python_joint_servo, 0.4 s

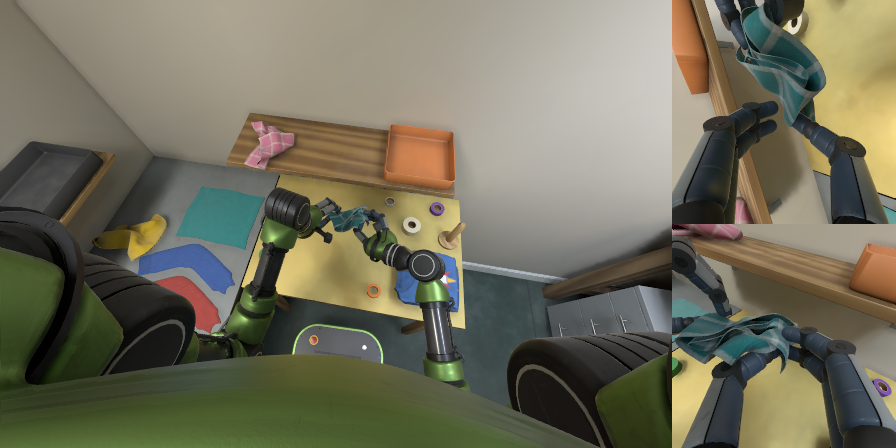R joints -11 -24 125 58 -64 29, 466 -31 296, 87 38 -32, 46 -86 21, 0, tips 0 -4 142, 12 6 145, -12 5 144. L joints -15 -9 132 3 -112 -20, 464 70 298, 64 -46 -62, -48 39 -78, 13, tips 0 15 144, 12 -15 146, -12 -15 146. Torso joints 751. Base. Camera 95 8 957, 45 6 -89, 13 -99 0
right.servo_j([-0.190, -0.411, 2.177, 1.011, -1.119, 0.498])
right.gripper.move(0.000)
right.move_thumb(0.000, -0.004, 0.142)
right.move_index(0.012, 0.006, 0.145)
right.move_middle(-0.012, 0.005, 0.144)
left.servo_j([-0.269, -0.158, 2.308, 0.055, -1.949, -0.357])
left.gripper.move(0.013)
left.move_thumb(0.000, 0.015, 0.144)
left.move_index(0.012, -0.015, 0.146)
left.move_middle(-0.012, -0.015, 0.146)
torso.move(0.751)
base.move(0.000, 0.000, 0.000)

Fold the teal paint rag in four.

right.move_thumb(0.000, 0.010, 0.134)
right.move_index(0.012, -0.007, 0.138)
right.move_middle(-0.012, -0.007, 0.138)
left.servo_j([-0.264, -0.164, 2.324, 0.056, -1.960, -0.361])
left.gripper.move(0.029)
left.move_thumb(0.000, 0.023, 0.145)
left.move_index(0.012, -0.023, 0.146)
left.move_middle(-0.012, -0.023, 0.146)
base.move(0.000, 0.000, 0.001)
